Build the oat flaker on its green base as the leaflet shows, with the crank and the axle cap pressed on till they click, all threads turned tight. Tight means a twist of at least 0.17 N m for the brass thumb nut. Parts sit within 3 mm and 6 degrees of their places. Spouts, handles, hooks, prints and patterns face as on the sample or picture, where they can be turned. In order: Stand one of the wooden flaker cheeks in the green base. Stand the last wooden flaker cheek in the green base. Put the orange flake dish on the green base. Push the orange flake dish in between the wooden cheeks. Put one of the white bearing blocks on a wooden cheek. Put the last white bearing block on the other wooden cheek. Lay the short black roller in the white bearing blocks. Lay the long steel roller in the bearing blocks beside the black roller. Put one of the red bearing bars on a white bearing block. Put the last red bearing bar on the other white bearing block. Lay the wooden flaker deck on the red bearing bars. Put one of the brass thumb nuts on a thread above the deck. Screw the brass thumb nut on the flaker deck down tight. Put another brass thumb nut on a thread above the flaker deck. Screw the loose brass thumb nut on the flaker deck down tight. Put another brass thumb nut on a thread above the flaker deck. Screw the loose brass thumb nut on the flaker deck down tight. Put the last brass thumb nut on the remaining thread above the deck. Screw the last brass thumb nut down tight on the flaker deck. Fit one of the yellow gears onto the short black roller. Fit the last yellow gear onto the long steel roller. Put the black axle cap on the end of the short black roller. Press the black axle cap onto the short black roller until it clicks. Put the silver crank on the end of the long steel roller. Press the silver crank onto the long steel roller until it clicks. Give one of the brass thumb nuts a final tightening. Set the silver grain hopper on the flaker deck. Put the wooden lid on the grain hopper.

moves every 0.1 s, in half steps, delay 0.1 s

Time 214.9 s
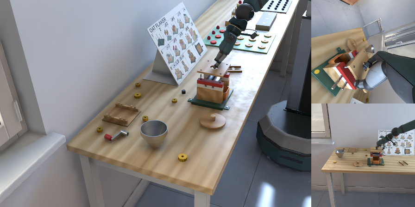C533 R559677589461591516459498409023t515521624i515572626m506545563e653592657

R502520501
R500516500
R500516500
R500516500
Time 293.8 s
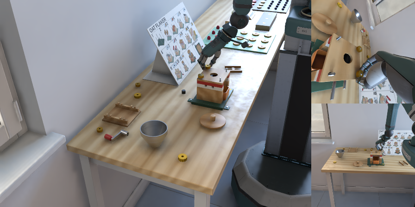C533 R549681596487595529409501458016t514531623i520568625m503555624e598543596

R503502493486516492500i500473489
R502502494484520491500
R502502496484522491500
R500502496483524493500
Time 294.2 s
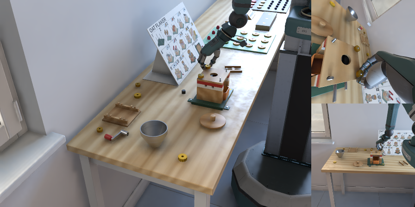C533 R549681596493597522405501468013t513532623i519566625m503554624e599543597

R500500496483524495500
R500500496483526495500
R500500496482526497500
R500500496484526497500t512534483
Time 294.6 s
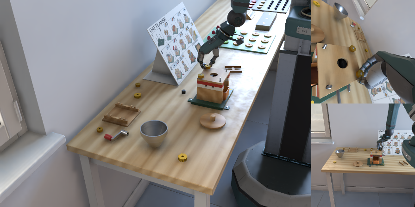C533 R550681596499599510401501485011t510533622i519565624m503554624e599543598

R500500496484524497500
R502500496483526499500
R502498496483526499500
R501500498482526501500t515533484i500478491
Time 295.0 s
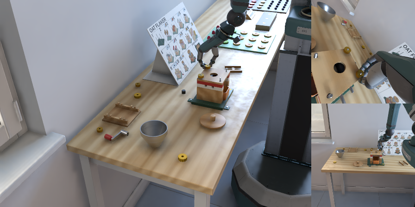C533 R550681596501600498400501503008t508535622i520563624m503554624e599543599

R499500497482526501500
R499498497481526503500
R501498498483526504500t517530484i499477490m501495497
R501500498482524506500
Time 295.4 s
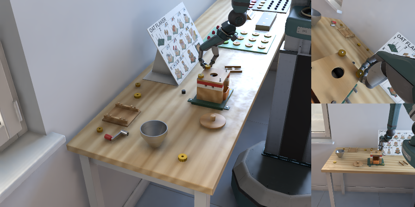C533 R550681597498599486402502522005t507538621i521563624m503551623e599543600

R501500498482524506500
R501498498482526507500t519529485
R501498498482524507500t512531485i502474490m501489496
R497498497484520506500
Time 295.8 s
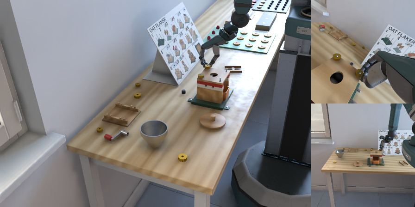C533 R551681597491596474408502539000t508542619i517563624m504549621e598544602

R496498494489514506500
Rt511525487i491478490m502487494
R505498489497502501500i489480491m502485493
Rt512525487i493478490
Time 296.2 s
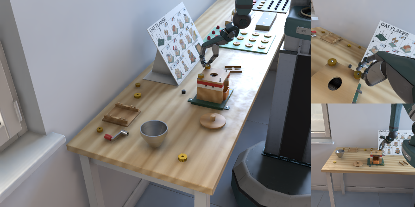C533 R550681598484594468412502548000t508548618i527558624m502552625e597545602

Rt512525486i498475488m504483492
R501496487t510521489i497477490m502484492
R502488486t509515493i500481493m502486494
R503480488t509508497i499486495m502488495
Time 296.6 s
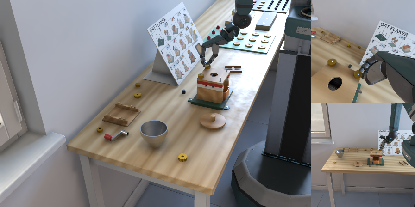C533 R550681598485594468413502549000t508549619i522559625m503553626e597545602

R502474486t507501500i497490497m501490496
R504478486t507498501i499494498m500491496
R501486487t507498502
Rt504498502i500501500m500490496
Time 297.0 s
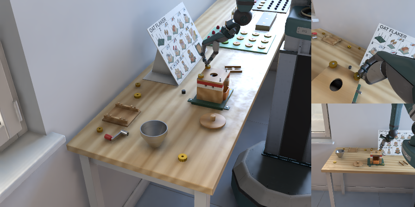C533 R550677597484594468412502548000t512548620i521553624m504555628e600542602

R501498492t503497502
Rm501491496
R502500494t502497501
Ri500500501
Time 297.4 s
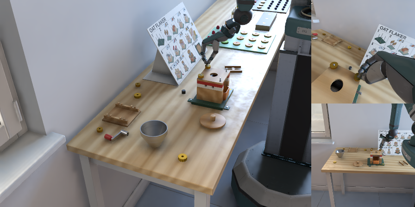C533 R550676597484593468412502548000t514544622i521555624m503555629e601541602

R501500498500500500500
R501498498
hold
Ri500500499
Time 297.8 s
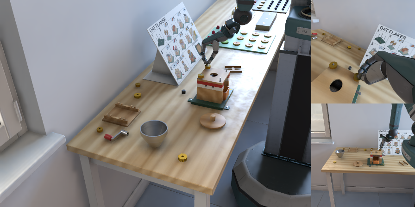C533 R550677597484594469412501548000t515543623i521555625m504554628e601541602

hold
R500500500500500500500
hold
Rm500496497
hold
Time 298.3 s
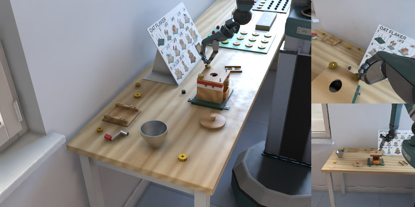C533 R550677598484594469412501548000t515542623i521555624m504549626e601541602

hold
Rt501500500m500500499
Rt500495501i500504501m500505501
Rt500488501i500510501m500514501
Rt499484501i500512501m500515500
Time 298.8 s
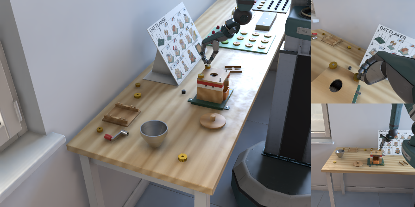C533 R550677597484594469412501548005t515537624i521560625m504555625e601541602

Rt500487501m500514500
Ri500505500
hold
Rt500499500
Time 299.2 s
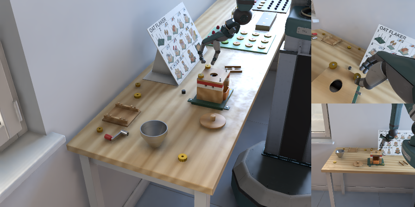C533 R550677597484594469412501548028t515525625i521568625m504568625e601541602

hold
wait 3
R481484499504494500500t500496500i500504500m500504500
R457472499512486498500
R427472504519478497500
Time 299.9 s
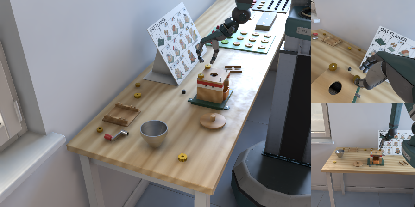C533 R547675597485594470411500545033t515523625i521571625m504571625e601541602

R405482508525470498500
R393498511529466499500
R392512513529466497500
R392520513529466497500
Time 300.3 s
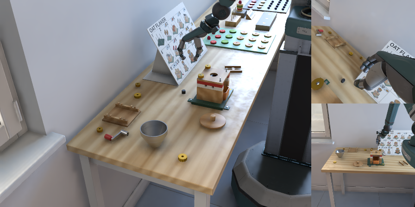C533 R527673600493599486403496524037t515521624i521573625m504573626e600542602

R392524513529466499500
R394528514529466499500
R396530515527468498500
R398528515526468500500
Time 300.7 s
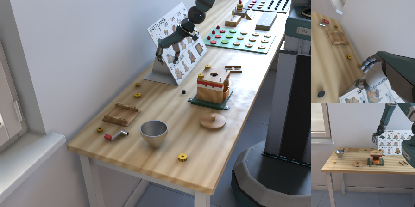C533 R504678604496600506400497497037t515521624i521573625m504573626e589554602

R405526514526468500500
R426522510520476500500
R452516506513484501500
R477506503
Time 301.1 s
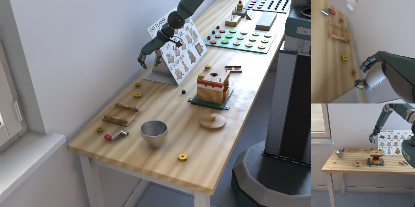C533 R486683607495598521403500477037t515521624i521573625m504573626e581569603

R493500501502498501500
hold
hold
B501500499
B510500492
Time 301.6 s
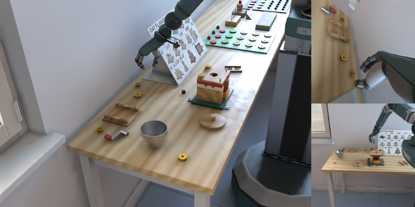C533 R484684607494597523403500475037t515521624i521573625m504573626e579572603

B524500480
R497502497 B535499470
B535499469
B525499479
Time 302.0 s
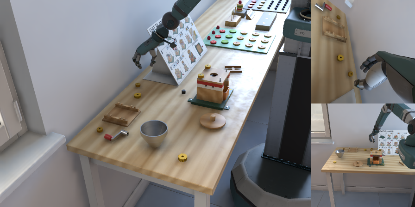C533 R480683609495597523402500480037t515521624i521573625m504573626e575572599

R503498503
hold
hold
hold
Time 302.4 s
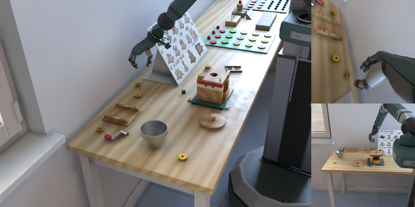C533 R477684610496597523401500484037t515521624i521573625m504573626e572572597

hold
hold
hold
R490524502
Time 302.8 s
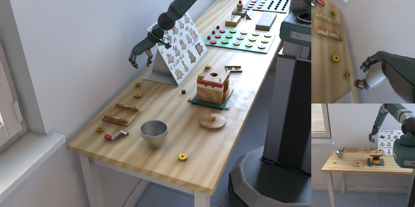C533 R477684610496597523401500484037t515521624i521573625m504573626e572572597

R481550505
R475570507
R473576508
R478578506501500503500
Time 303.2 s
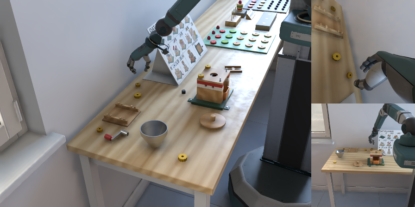C533 R474693611497597523401501484037t515521624i521573625m504573626e569582598

R483572504
R490554502
R497534501
R500516500
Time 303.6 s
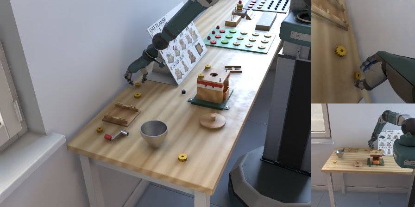C533 R470708612496597524401500484037t515521624i521573625m504573626e566598598

hold
hold
Rt500506500i500496501m500494500
hold
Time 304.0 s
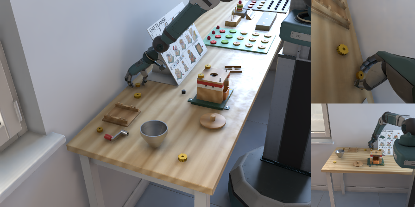C533 R470710612496597524401499484036t515521624i521572625m504573626e566600599

Rt500506500i500495500m500494500
Rt500505500i500493500m500494500
Rt500505500i500493500m500494500
Rt500505500i500493500m500494500
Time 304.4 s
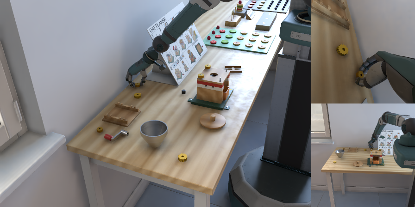C533 R470709612495597524401499484022t515528625i521567626m504564626e566600598

Rt500500499i500492499m500499499
Rt500503499i500495499m500498499
Rt501509498i500494498m500497499
Rt501515496i500492497m500496499
